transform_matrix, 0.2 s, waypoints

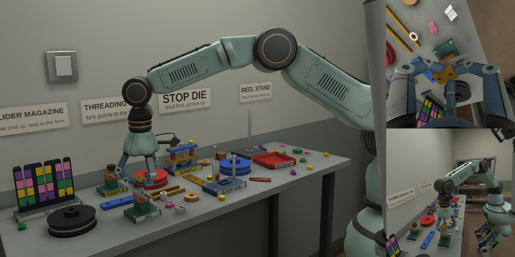R 450 432 95, 4 -1 -100, -33 94 -2, 25, tips 0 -23 132, 13 8 132, -20 12 131. Base. Camera -243 922 414, 70 -69 -20, -71 -70 -4
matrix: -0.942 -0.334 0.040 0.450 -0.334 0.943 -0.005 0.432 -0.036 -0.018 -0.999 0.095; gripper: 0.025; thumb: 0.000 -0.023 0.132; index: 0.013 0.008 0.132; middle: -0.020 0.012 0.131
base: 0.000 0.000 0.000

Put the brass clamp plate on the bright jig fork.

matrix: -0.939 -0.342 0.040 0.449 -0.343 0.939 -0.005 0.435 -0.036 -0.018 -0.999 0.092; gripper: 0.011; thumb: 0.000 -0.018 0.129; index: 0.008 0.005 0.129; middle: -0.014 0.008 0.128
